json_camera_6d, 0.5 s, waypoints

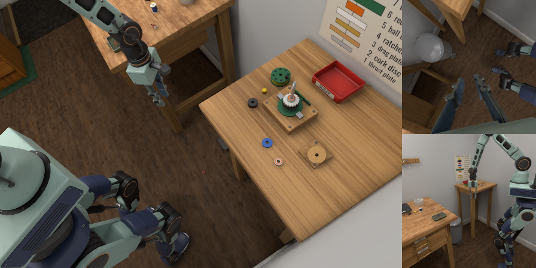R -135 -128 866, 19 46 87, -23 88 -41, 30. Base. Camera 1479, -19 -45 -87
{"arm": {"position": [-0.135, -0.128, 0.866], "rotation": [0.953, 0.123, -0.277, -0.233, 0.882, -0.411], "gripper": 0.030}, "base": [0.000, 0.000, 0.000]}

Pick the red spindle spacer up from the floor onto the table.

{"arm": {"position": [-0.098, -0.038, 1.041], "rotation": [0.953, 0.122, -0.277, -0.231, 0.885, -0.405], "gripper": 0.030}, "base": [0.000, 0.000, 0.000]}
